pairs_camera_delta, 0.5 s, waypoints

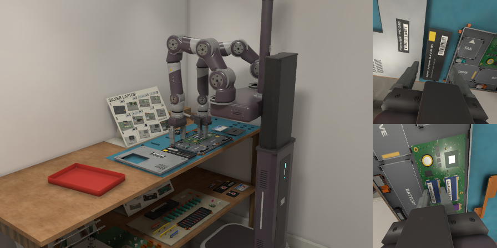R 96 69 2330, 1 96 30, -79 -17 59, 29. L -46 78 2094, 0 95 31, 62 -24 75, 80. Base. Camera 785, 0 -95 -30

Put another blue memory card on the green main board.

R: position x=+2 y=+10 z=+3 rotation rx=+0.1 ry=+0.0 rz=+0.0 grip=-8 | L: position x=+0 y=+0 z=+0 | base forward=+0 left=+0 turn_left=+0.0
